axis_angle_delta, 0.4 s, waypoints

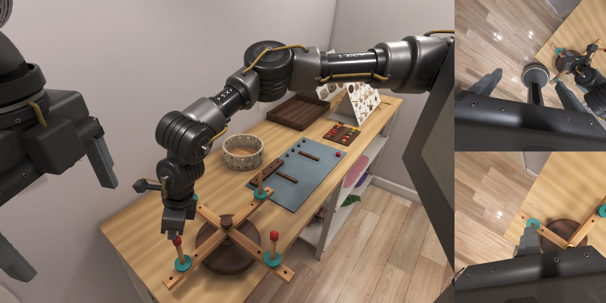R 629 35 1039, 25 8 -97, 32 -95 0, 0. L 587 236 1352, 0 0 -100, 0 -100 0, 110. Camera 367 357 1552, 25 -78 -58, -96 -28 -5

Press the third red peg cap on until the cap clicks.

right position: 0.0 0.0 -2.0
left position: 0.0 -0.1 0.0; rotation: 0.06 0.09 -0.99 0.1
